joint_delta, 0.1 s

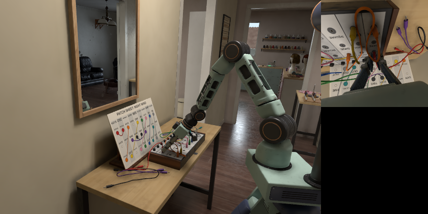R joints 45 33 6 126 -54 -17 26, 486 -270 882, 58 -10 -81, 17 99 0, 10. Torso joints 361. Base. Camera 430 883 1450, 8 -96 -28, -100 -9 3

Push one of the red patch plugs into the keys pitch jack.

R510505515493483520515510 B500500500
